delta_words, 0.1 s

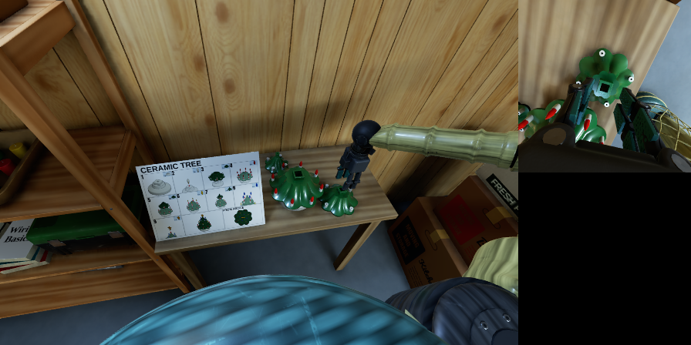R 338 709 570, 0 100 0, 20 0 -98, 46. Base. Head -19 49. Camera 847, 0 76 65, 100 0 0

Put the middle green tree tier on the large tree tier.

R right 1 down 20 near 1 cw 1 B500500500 E501500
